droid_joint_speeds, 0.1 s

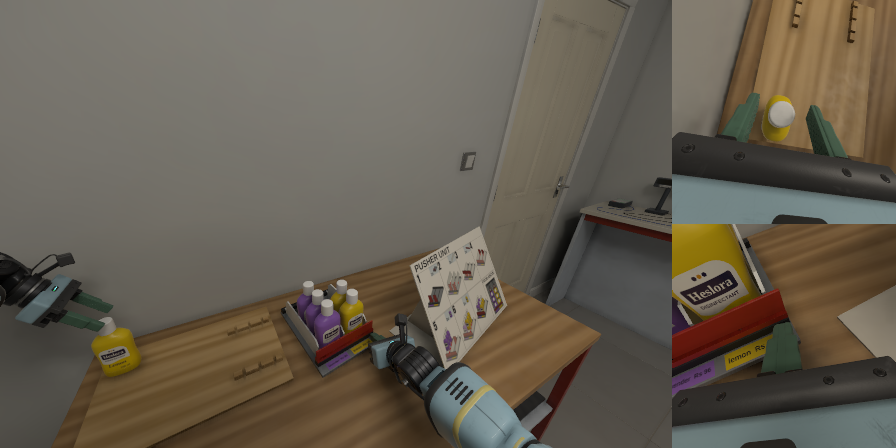R joints 77 0 -74 40 -143 13 23, 718 50 826, 72 51 -46, 57 -82 -2, 0. L joints 79 70 -42 33 -71 91 -89, 466 687 982, 43 -47 -77, -74 -67 0, 56. Torso joints 458. Base. Head 15 22. Camera 170 24 1411, 89 24 -38, 26 -97 0

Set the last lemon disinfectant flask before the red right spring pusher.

[0.00, 0.00, 0.00, 0.00, 0.00, 0.00, 0.00, 1.00, -0.13, -0.11, 0.00, -0.20, 0.04, -0.10, -0.20, 0.49, 0.000, 0.000, 0.000, 0.00, 0.00, 0.00]
